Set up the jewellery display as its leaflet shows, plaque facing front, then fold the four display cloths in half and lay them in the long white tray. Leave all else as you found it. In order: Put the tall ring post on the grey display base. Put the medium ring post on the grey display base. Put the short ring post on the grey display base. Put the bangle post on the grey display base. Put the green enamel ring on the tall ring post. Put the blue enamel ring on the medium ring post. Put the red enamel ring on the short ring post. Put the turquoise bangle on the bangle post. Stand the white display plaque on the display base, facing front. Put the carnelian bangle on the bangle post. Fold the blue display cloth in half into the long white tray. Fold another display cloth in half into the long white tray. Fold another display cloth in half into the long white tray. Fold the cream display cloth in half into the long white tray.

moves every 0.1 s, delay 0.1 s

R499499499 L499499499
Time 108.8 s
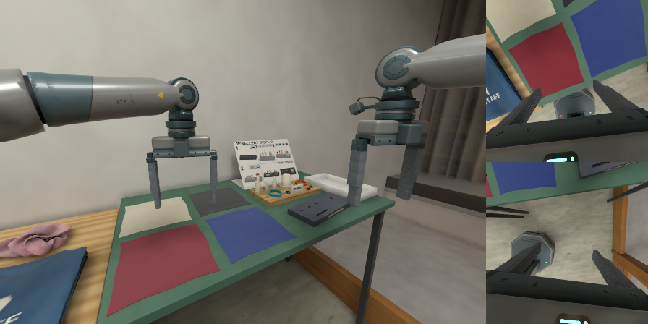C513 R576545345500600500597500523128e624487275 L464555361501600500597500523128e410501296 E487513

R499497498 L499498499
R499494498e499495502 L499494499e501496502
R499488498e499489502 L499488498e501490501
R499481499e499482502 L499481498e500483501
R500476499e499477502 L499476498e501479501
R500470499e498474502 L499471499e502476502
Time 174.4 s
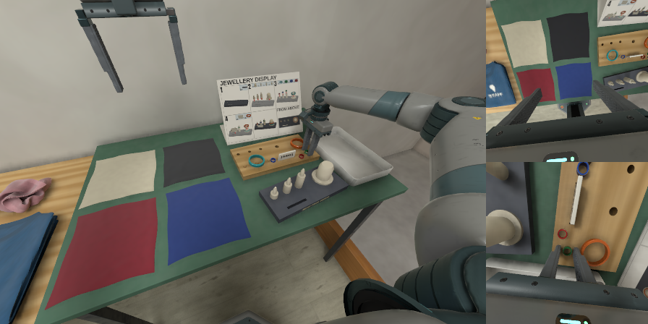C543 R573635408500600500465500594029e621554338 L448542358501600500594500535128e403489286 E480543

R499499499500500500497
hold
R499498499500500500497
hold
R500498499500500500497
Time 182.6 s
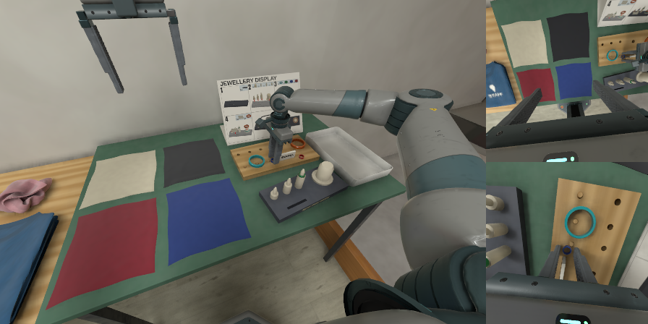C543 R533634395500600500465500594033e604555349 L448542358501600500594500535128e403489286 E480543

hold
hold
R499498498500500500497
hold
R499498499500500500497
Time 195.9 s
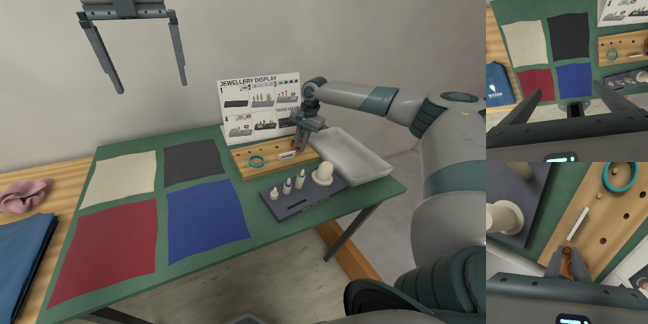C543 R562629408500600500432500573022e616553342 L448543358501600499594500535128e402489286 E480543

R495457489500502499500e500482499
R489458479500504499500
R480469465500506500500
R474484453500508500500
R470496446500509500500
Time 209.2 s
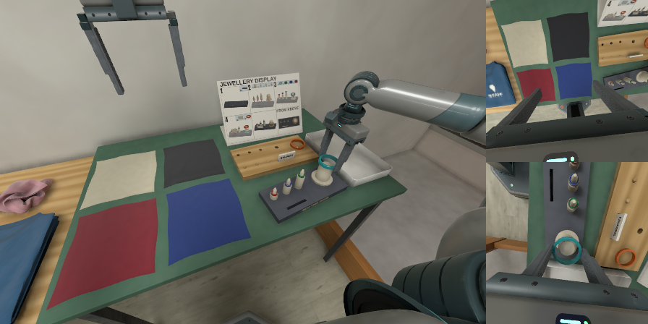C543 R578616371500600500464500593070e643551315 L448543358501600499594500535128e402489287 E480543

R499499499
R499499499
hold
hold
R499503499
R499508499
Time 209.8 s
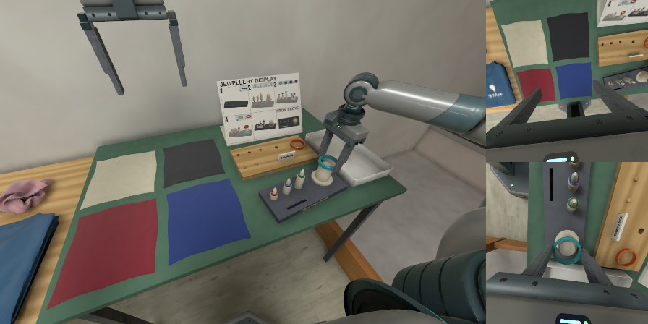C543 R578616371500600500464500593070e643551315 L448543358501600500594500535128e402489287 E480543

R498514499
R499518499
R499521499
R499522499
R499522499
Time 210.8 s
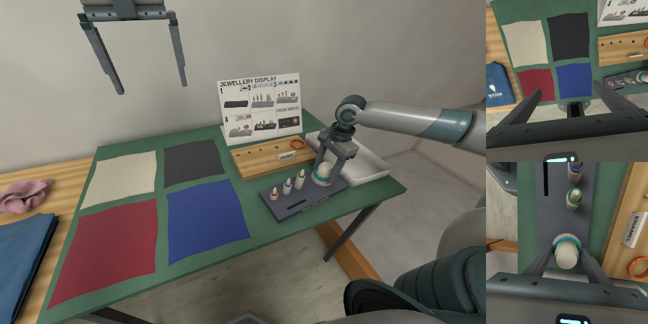C543 R578632371500600500464500593070e642555316 L448543358501600500594500535128e402489287 E480543

hold
R499501499
hold
hold
R500499499500500500513
hold
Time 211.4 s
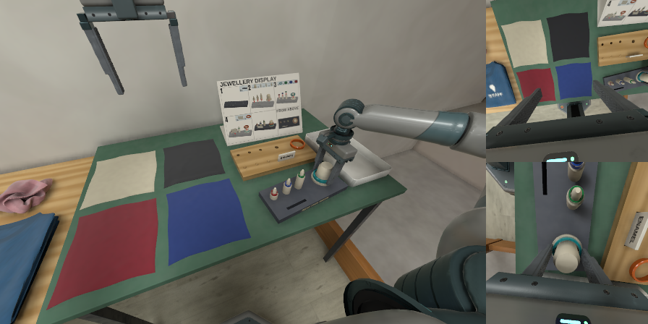C543 R578634371500600500464500593072e642555316 L448543358501600500594500535128e402489287 E480543

hold
hold
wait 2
R499493499
R499487499
R499476499e500492500 Le503502503
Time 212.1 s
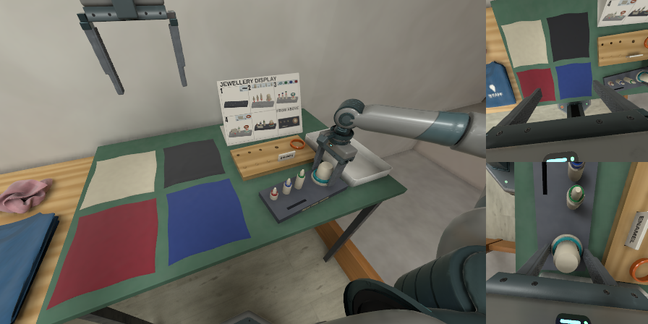C543 R578633371500600500464500593083e642555316 L448543358501600500594500535128e402489287 E480543

R499467498
R499460498
R498458499500500500497
R493460505
R485465512
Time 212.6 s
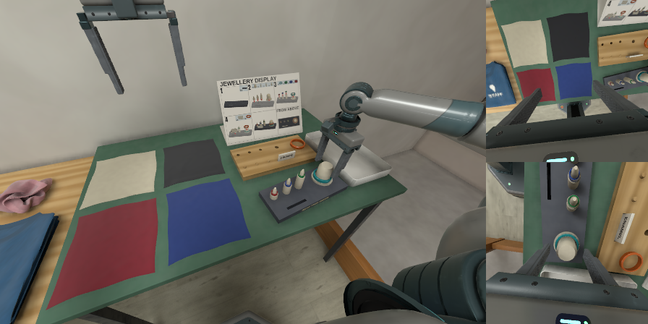C543 R578620371500600500464500593081e642551315 L448543358501600500594500535128e402489287 E480543

R473478523500500500497
R463491532e465489540
R457501538500500499497
R455504540
R455504540501500500497
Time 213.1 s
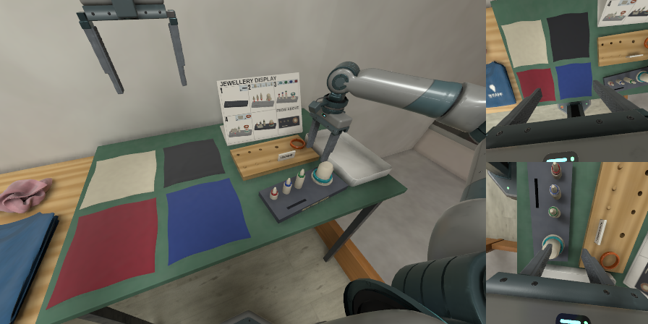C543 R566612381500600500464500593074e632547327 L448543358501600500594500535128e402489287 E480543

R457505538
R464509532501499500497
R472516525
R483523515501500500497
R491527507e489510508
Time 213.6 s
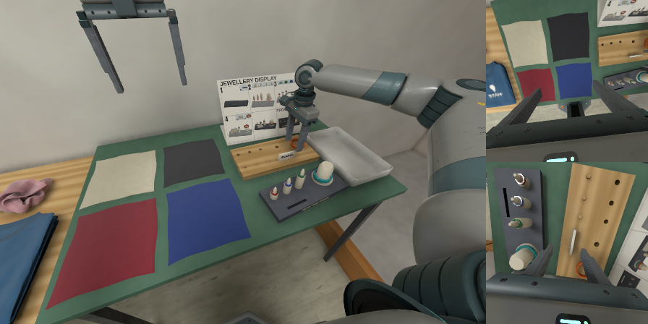C543 R550615397501600499464501593068e615547342 L448542358501600500594500535128e403489286 E480543

R497525501501500501497e495508504
R499519499
R500511498501500500497
hold
R499500499500500500497
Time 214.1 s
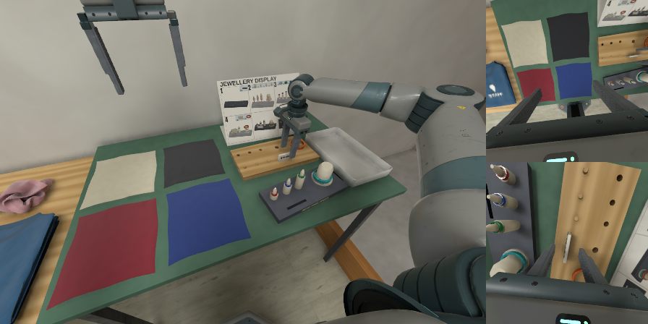C543 R548626399500600500464500593059e612550344 L448543358500600500594500535128e402489286 E480543

hold
R499498499500500500497
hold
R500498498500500500497
hold
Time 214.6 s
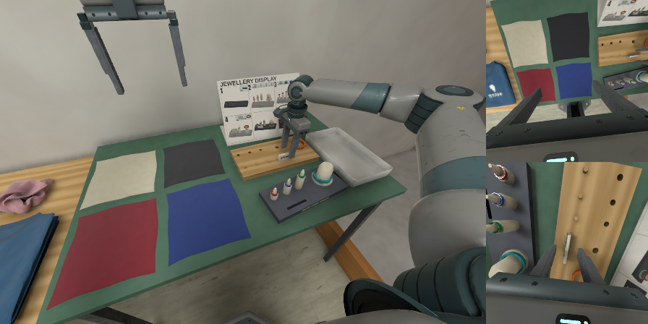C543 R548626399500600500464500593053e612551344 L448543358501600500594500535128e402489286 E480543

R500498498500500500497
hold
R500498498500500500497
hold
R500499499500500500497
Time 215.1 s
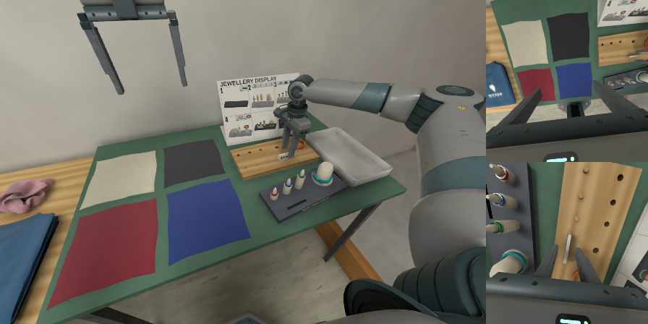C543 R548626399500600500464500593044e612551344 L448543358501600500594500535128e402489286 E480543

hold
R499499499501500500497
hold
R499498498500500500497
hold
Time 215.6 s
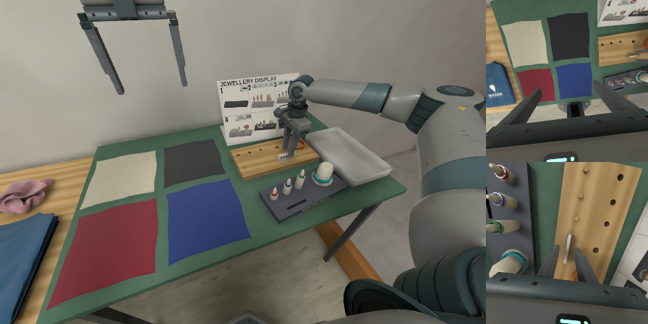C543 R548626399500600501464499593035e613551343 L448543358501600500594500535128e402489286 E480543

R500498499500500500497
hold
R500499499500500500497
hold
R499499499500500500495
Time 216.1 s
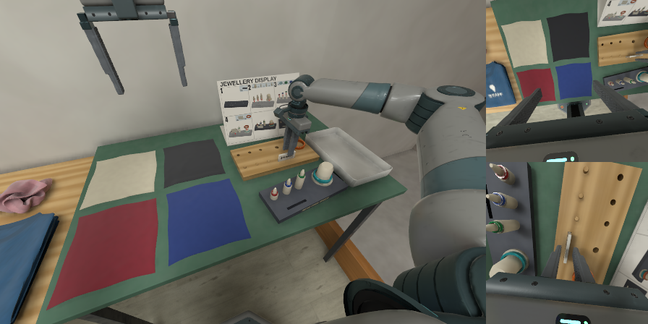C543 R548626399500600500464500593029e613551343 L448543358501600500594500535128e402489286 E480543

R499502499
R500506499501502500496
R500512499
R501515499
R500516499
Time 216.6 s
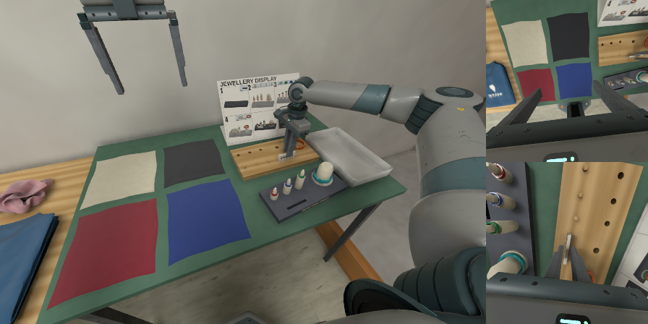C543 R548628399500600501465499594020e613552343 L448543358501600500594500535128e403489287 E480543

R500514499
R499509499
hold
hold
hold
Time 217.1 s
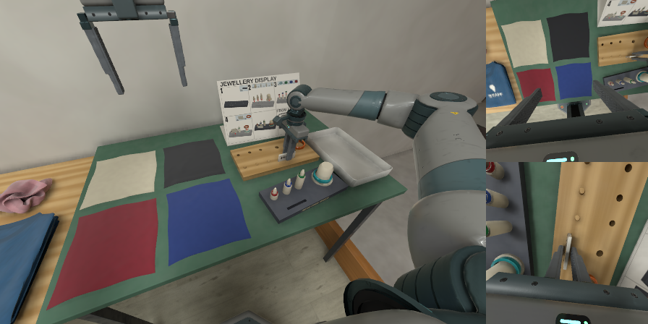C543 R548634399500600501465499594020e612554344 L448543358501600500594500535128e402489286 E480543

hold
hold
R499499499
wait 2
R499499499500500500495
hold
R499499499500500500495
hold
R500498499500500500497
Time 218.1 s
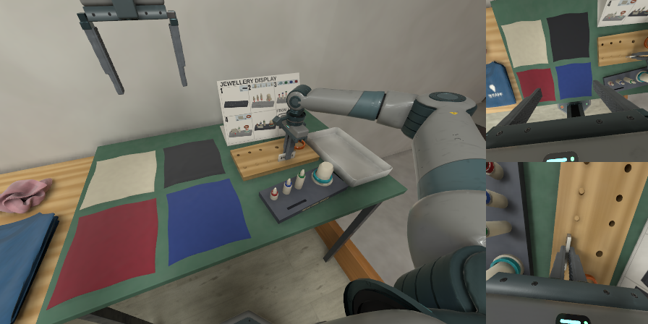C543 R548634399500600501466499594009e612554344 L448543358501600500594500535128e402489286 E480543

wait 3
R499498499500500500497
hold
hold
R500495498
R500491498
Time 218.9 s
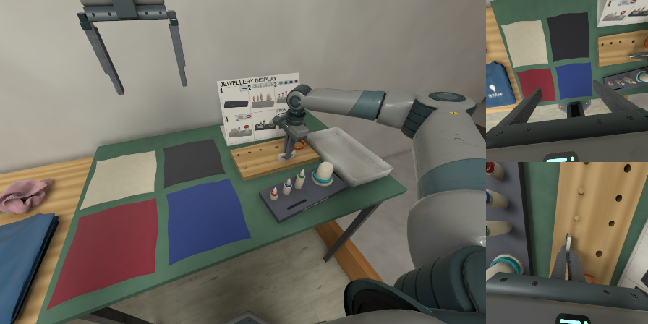C543 R548634399500600500465500594007e612554344 L448543358501600500594500535128e402489286 E480543

R500486498
R499483499
R499481499
R499478499
R500470498
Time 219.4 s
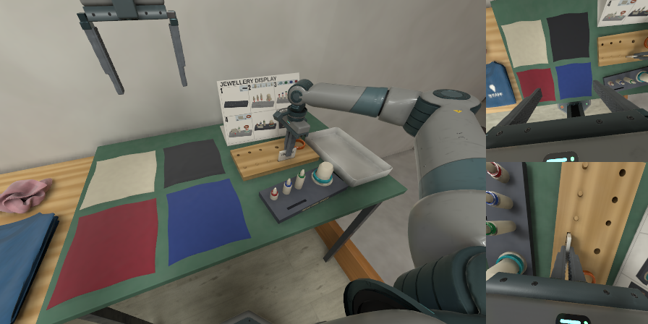C543 R548628399499600500465500594007e613552344 L448543358501600500594500535128e402489287 E480543

R500460498e497482501
R499450494
R499446489
R499455473500499499500
R499469458500497499500
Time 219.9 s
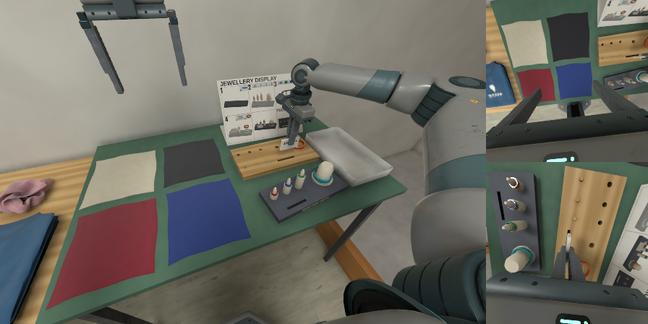C543 R548612398499600501465499594007e613545342 L448543358501600499594500535128e403489286 E480543

R499484446
R499493441499496500500e523498483
R499498439499497500500e521500484
R498500438499496500500e519501485
R498501438499497500500e517503486
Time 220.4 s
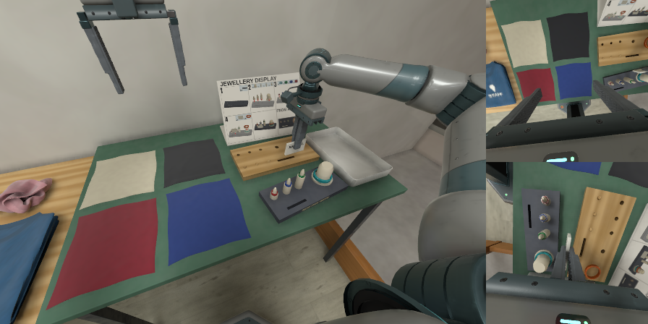C543 R548604378500600501461499592007e622542336 L448543358501600499594500535128e403489287 E480543

R498500438499496500500e515502487
R498499438499497500500e513499488
R499500440499497500500
R499507448499497500500
R499514459
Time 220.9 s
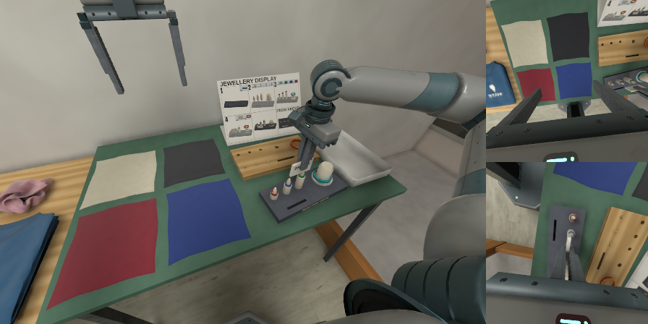C543 R547605350500600501457499590007e630543329 L448543358501600499594500535128e403489287 E480543

R499522473499498500500
R499527485
R499530493
R499531497
R499531498
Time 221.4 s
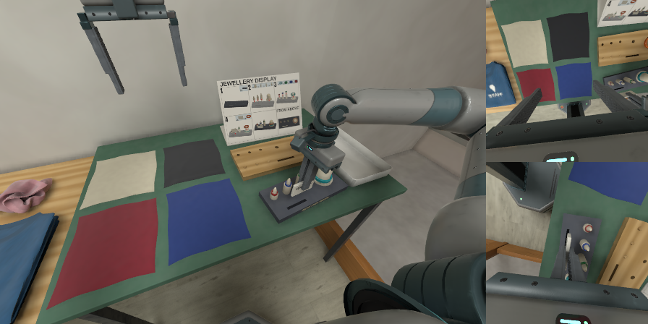C543 R547615341500600501455500589007e631548329 L448543358501600499594500535128e403489287 E480543

R499530499
R499526499
R500519499
R500510499
hold
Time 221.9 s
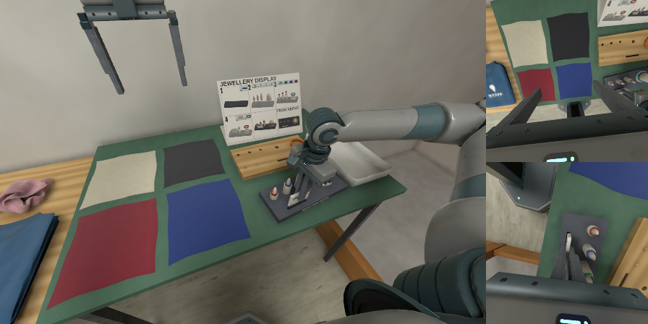C543 R547626341500600500455500589007e631552329 L448543358501600500594500535128e403489287 E480543

hold
hold
R499500498
R499502498
R499503498
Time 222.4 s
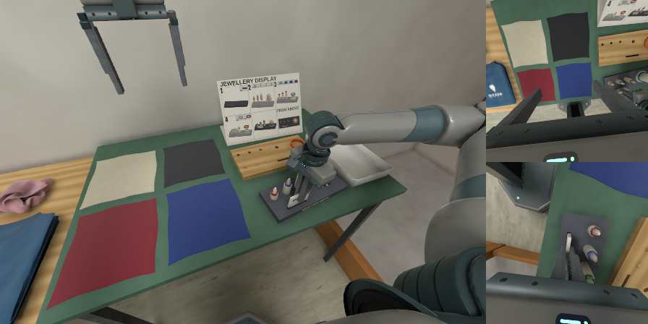C543 R547628341500600500455500589007e631552329 L448543358501600500594500535128e403489287 E480543

R499504498
R499504499
R499504499
R499504499
R499503499
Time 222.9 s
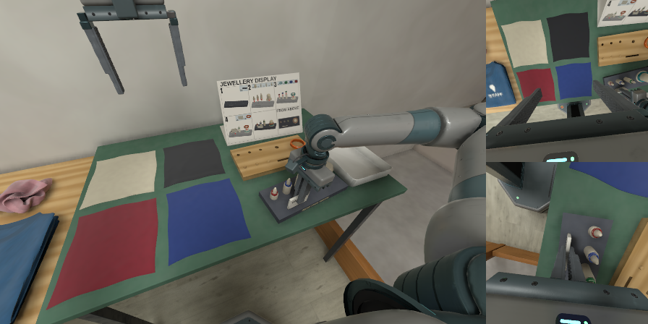C543 R547630341500600500455500589007e630553330 L448543358501600500594500535128e403489287 E480543

Re500497500
hold
hold
hold
R500502498
R500504498
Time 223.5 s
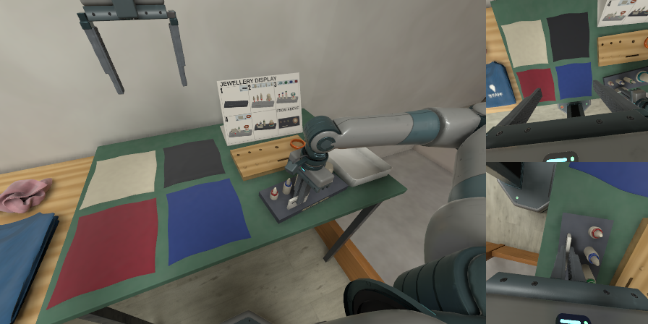C543 R547631341500600500455500589007e630553330 L448543358501600500594500535128e403489287 E480543

R500507498
R499507499
R499507499
R499506499
hold
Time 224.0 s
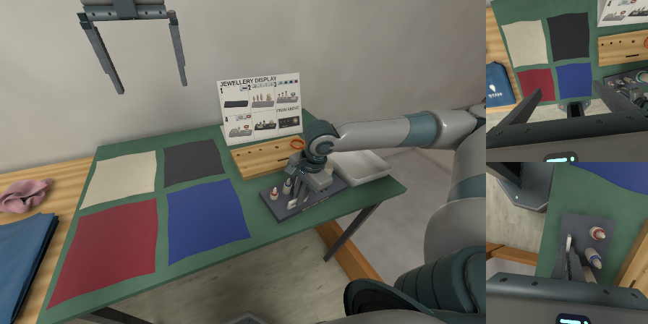C543 R547634341500600500455500589007e630554330 L448543358501600500594500535128e402489287 E480543

hold
hold
hold
R500502499500500500515
hold
hold
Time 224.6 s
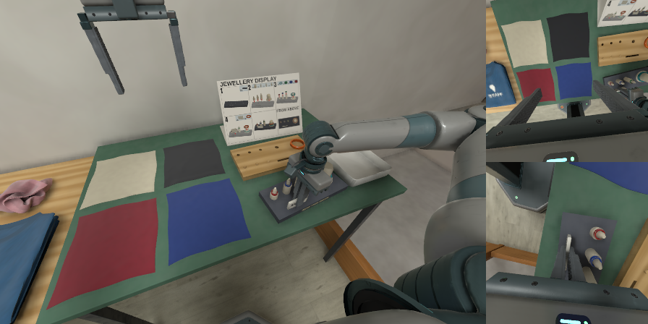C543 R547634341500600500455500589007e630555330 L448543358501600500594500535128e403489287 E480543

hold
hold
hold
hold
R499498499
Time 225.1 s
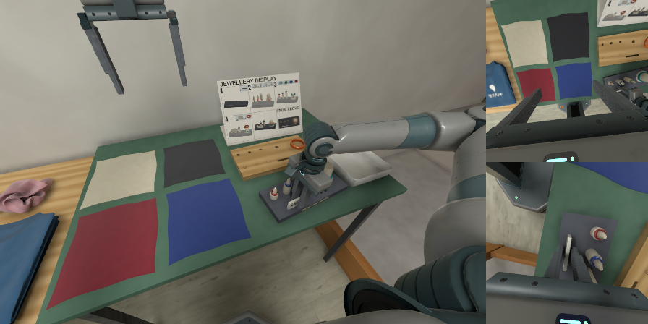C543 R547635341500600500455500589022e630555330 L448543358501600500594500535128e403489287 E480543

R499493499
R499487498
R499476498
R500467498
R500459499e499482499
R499456499
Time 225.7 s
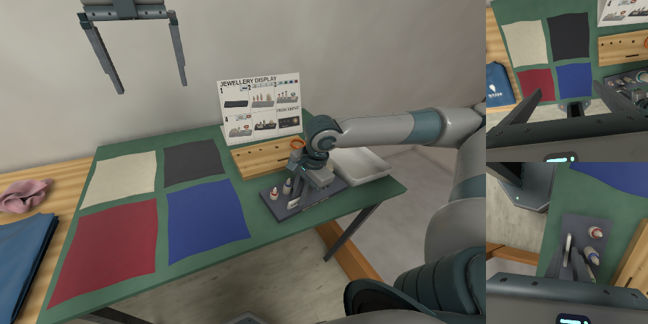C543 R547627340500600501455499589022e631551329 L448543358501600499594500535128e403489287 E480543

R499453499
R500451502500500500510
R504458517
R507469533500500500511
R510483548
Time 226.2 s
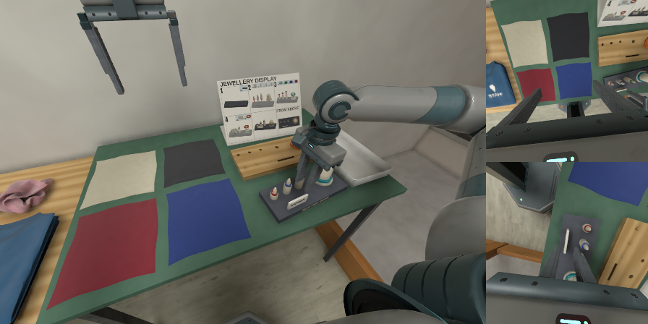C543 R548607344500600501455499589043e631544328 L448543358501600500594500535128e403489287 E480543

R512493556500500499512e493497506
R512499559
R512501560501500499511
R512501559501500500500
R513502560501500500507
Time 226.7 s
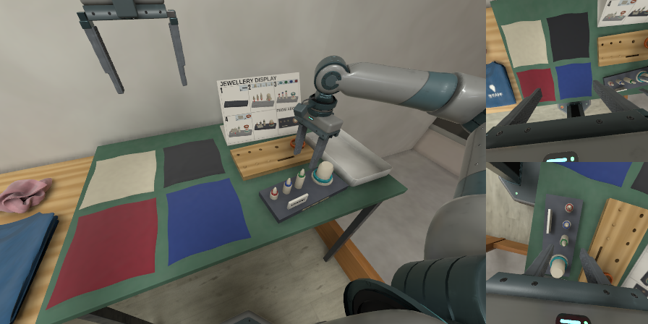C543 R552605365500600500455500589066e629543330 L448543358501600500594500535128e403489287 E480543

R513504560501501500500
R513507560501502500504e481501517
R513510559501504499500e478500518
R513512559502504499504
R514514558502505499500
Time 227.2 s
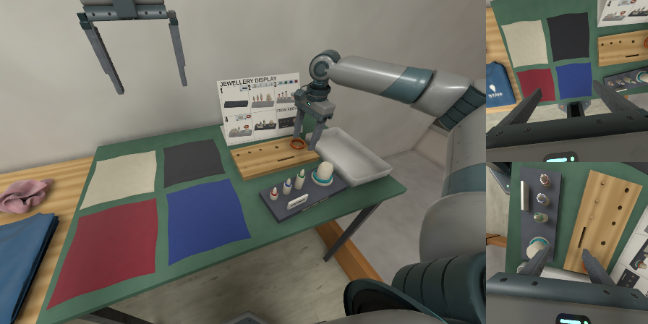C543 R558607391499600499456501590077e622545336 L448543358500600500594500535128e402489287 E480543

R513514558502505499504
R513516556502505499500
R511517552502504499500
R509521540
R506525527501502500500e478511513
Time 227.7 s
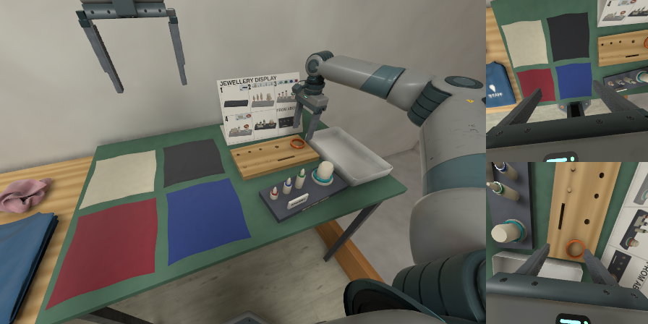C543 R564613416500600499463501593085e610546345 L448542358501600500594500535128e403489286 E480543

R504530514e487512507
R502531506
R500527501
R499520500
R499511498
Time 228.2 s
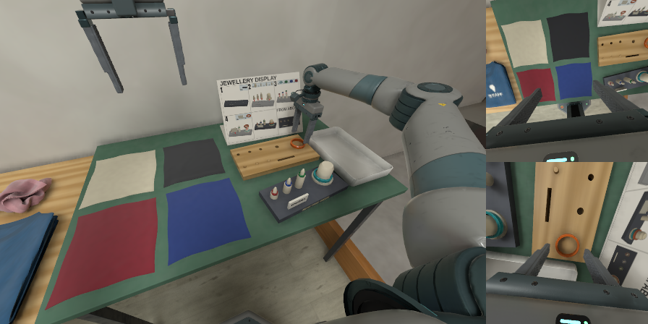C543 R566625424500600499465500593085e605551348 L448542358501600500594500535128e403489286 E480543

hold
hold
hold
R500502499
R500506499
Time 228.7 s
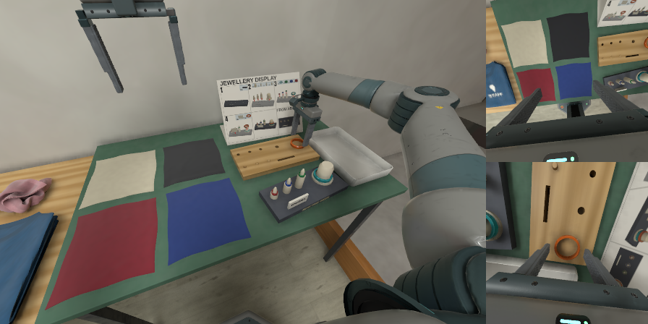C543 R565628424500600500464500593085e605552348 L448542358501600500594500535128e403489286 E480543

R499511499
R499513498
R499513498
R499510498
hold
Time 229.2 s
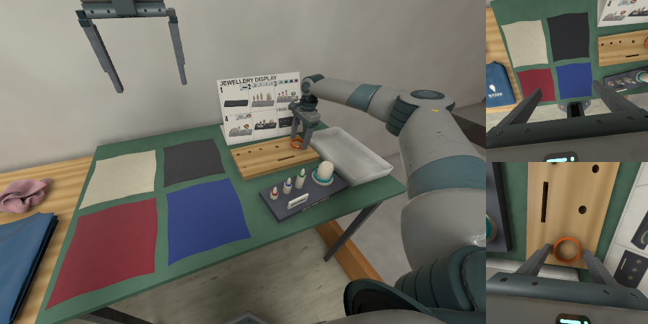C543 R566634423500600500465500593085e605555348 L448542358501600500594500535128e403489286 E480543

hold
R500499499
R500499499
hold
R499499498501500499497
